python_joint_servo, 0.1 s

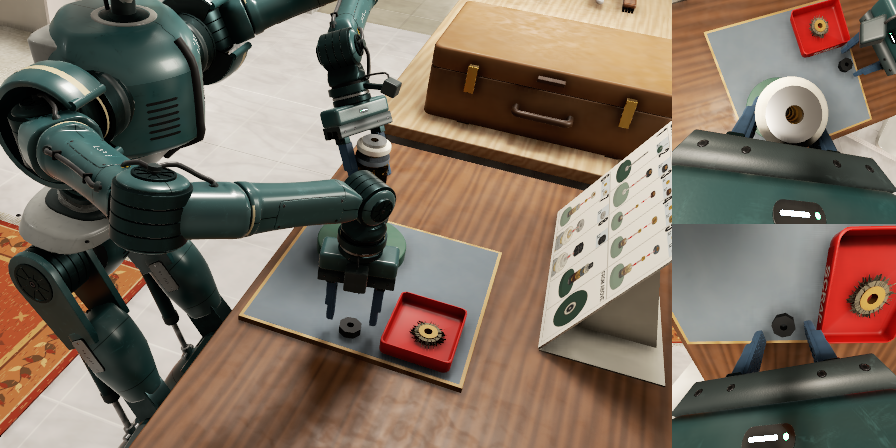R joints 101 34 -109 91 -81 77 -48, 502 -161 912, 0 0 -100, 98 20 0, 55. L joints 116 35 -104 119 84 -63 -124, 450 51 1028, 43 -25 -87, -52 -85 -1, 55. Torso joints 360. Base. Camera 689 -942 1636, -23 79 -57, 94 34 8
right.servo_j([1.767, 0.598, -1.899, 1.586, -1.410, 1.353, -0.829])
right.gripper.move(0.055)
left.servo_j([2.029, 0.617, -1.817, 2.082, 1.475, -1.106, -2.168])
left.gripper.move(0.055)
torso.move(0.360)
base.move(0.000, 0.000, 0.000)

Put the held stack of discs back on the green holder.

right.servo_j([1.760, 0.598, -1.902, 1.588, -1.416, 1.346, -0.827])
left.servo_j([2.021, 0.617, -1.822, 2.085, 1.461, -1.101, -2.161])
left.gripper.move(0.045)
